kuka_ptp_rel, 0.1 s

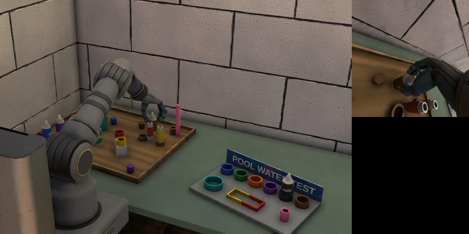R joints 1 59 30 62 -70 60 91, 655 72 925, 0 -1 -100, 73 -69 1, 36, tips 13 16 104, 20 65 105, 5 66 105. Torso joints 577. Base. Camera -744 -634 1692, 82 36 -44, 41 -91 2

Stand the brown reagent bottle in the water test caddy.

GRIP(33.4)
SET_index({index_x 0.2, index_y -1.7, index_z 0.0})
SET_middle({middle_x 0.0, middle_y -1.9, middle_z 0.0})
